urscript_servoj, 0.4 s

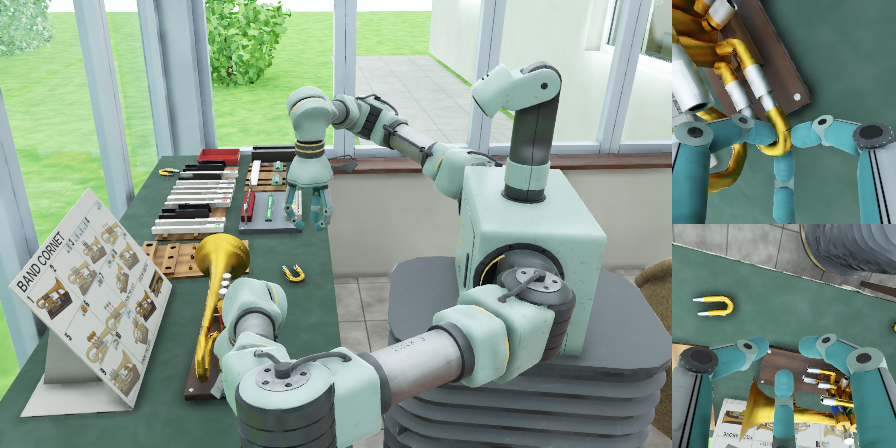R joints 105 48 -79 118 -118 131 123, 401 -217 219, 0 0 -100, 11 99 0, 31, tips 0 -24 147, 21 12 147, -20 12 147. L joints 95 45 -103 121 -121 63 -111, 482 111 66, 27 -39 -88, -96 -15 -23, 17, tips 0 15 133, 15 -8 134, -15 -8 133. Torso joints 262. Base. Camera 224 880 735, 10 -90 -43, -99 -11 0
servoj([1.8281, 0.8384, -1.3867, 2.0679, -2.0598, 2.2792, 2.1411]) # right
rq_move(199) # right
set_thumb([0.000, -0.024, 0.147]) # right
set_index([0.021, 0.012, 0.147]) # right
set_middle([-0.020, 0.012, 0.147]) # right
servoj([1.6650, 0.7934, -1.8056, 2.1121, -2.1064, 1.0980, -1.9409]) # left
rq_move(225) # left
set_thumb([0.000, 0.015, 0.133]) # left
set_index([0.015, -0.008, 0.134]) # left
set_middle([-0.015, -0.008, 0.133]) # left
set_torso([0.262])
set_base([0.000, 0.000, 0.0000])

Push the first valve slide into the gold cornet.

servoj([1.8270, 0.8410, -1.3881, 2.0655, -2.0604, 2.2777, 2.1366]) # right
rq_move(198) # right
set_thumb([0.000, -0.025, 0.147]) # right
servoj([1.6587, 0.7698, -1.8020, 2.0879, -2.1067, 1.0862, -1.9460]) # left
rq_move(252) # left
set_thumb([0.000, 0.007, 0.128]) # left
set_index([0.014, -0.008, 0.133]) # left
set_middle([0.003, -0.007, 0.126]) # left
set_base([0.000, 0.000, -0.0003])
